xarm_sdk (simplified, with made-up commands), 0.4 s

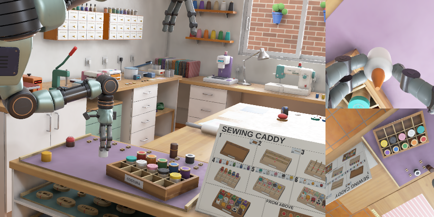R 625 4 1413, 0 0 -100, 0 100 0, 126, tips 0 -75 146, 12 74 147, -12 74 147. L 510 292 953, 0 0 -100, 22 98 0, 28, tips 0 22 145, 12 -22 146, -12 -22 146. Base. Camera -94 -1088 1436, 51 83 -21, 86 -51 7
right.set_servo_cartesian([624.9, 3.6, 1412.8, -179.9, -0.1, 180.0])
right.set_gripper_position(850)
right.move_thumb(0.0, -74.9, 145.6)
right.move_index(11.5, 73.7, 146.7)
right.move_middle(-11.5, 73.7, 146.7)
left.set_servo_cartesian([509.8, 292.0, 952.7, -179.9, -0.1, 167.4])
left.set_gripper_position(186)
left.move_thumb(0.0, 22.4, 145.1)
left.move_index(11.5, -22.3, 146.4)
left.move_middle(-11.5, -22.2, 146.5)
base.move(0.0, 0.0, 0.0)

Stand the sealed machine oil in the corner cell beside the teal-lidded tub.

right.set_servo_cartesian([625.0, 3.2, 1412.9, -179.9, -0.2, 180.0])
right.move_index(11.5, 73.6, 146.8)
right.move_middle(-11.5, 73.6, 146.8)
left.set_servo_cartesian([549.6, 223.6, 954.6, -180.0, 0.0, 167.4])
left.set_gripper_position(86)
left.move_thumb(0.0, 9.8, 140.9)
left.move_index(11.5, -13.1, 144.0)
left.move_middle(-11.5, -13.0, 144.0)
base.move(0.1, 0.0, 0.0)
